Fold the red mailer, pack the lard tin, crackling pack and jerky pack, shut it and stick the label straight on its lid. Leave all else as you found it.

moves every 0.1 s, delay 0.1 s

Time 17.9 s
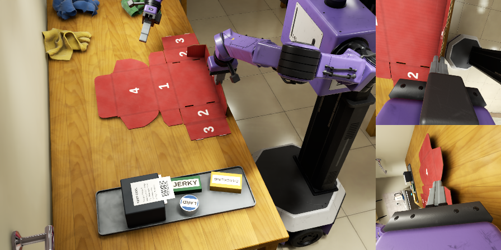C547 R453737584475553419487581557000e546691649 L528741531493595531597500522003e569656447

R490540493482498495500e489559472 L501494496
R495535482484495493500e484549464
R500525468486491492500
R504514452488488492500
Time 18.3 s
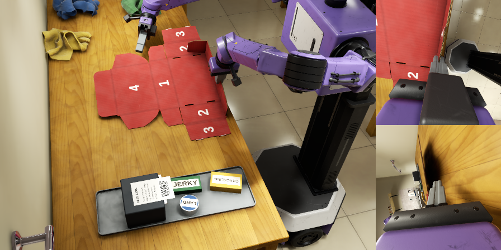C547 R450748580482539409490591541000e541707639 L528740530491593536597500522003e571657443

R509506436490486492500
R510497435497487493500 L500500500501500499500
R509486451509489496500 L500501501500500499500
R508479473512491498500 L500504502498500499500
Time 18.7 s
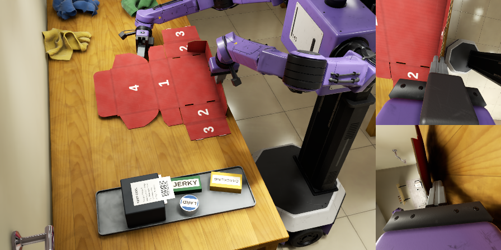C547 R453748561498535406492593535000e535709627 L528740530492593536597500522003e570657443

R509481491503492496500 L500507505494500498500
R513488500490493490500 L500511507490501498500
R516495506482495483500 L499514509487501497500
R522497508482495479500 L498515508486501496500
